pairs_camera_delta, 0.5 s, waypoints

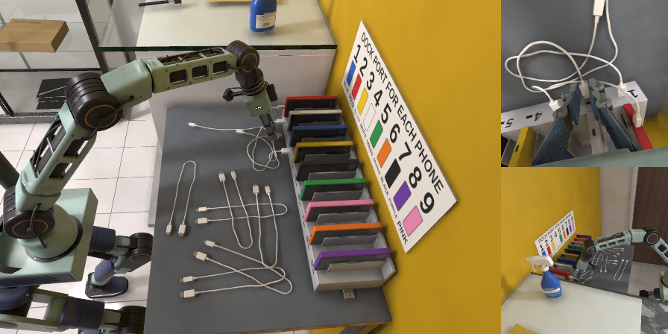R 65 -109 1040, 31 56 77, -8 -79 61, 15. Base. Camera 802, 4 -61 -79

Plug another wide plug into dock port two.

position x=+6 y=+0 z=+1 rotation rx=+0.1 ry=+0.4 rz=+0.0 grip=-15 | base forward=+0 left=+0 turn_left=+0.0
